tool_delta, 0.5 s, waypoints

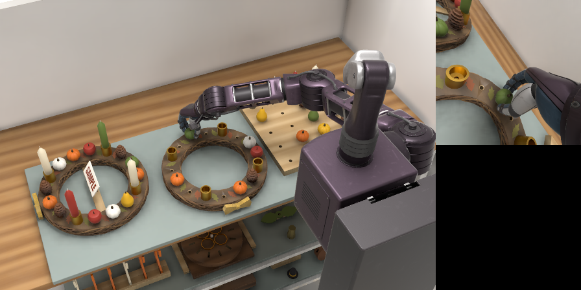R -92 1143 1156, 0 100 0, -69 -1 73, 29, tips 12 18 104, 20 60 105, 5 60 105, -8 36 47, -18 35 43. Base. Camera 2074, -1 72 69, 100 1 0

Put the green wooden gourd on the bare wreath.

R501500506500500500486t501504499i500497499m500497499r500500500l501499501 B500500500
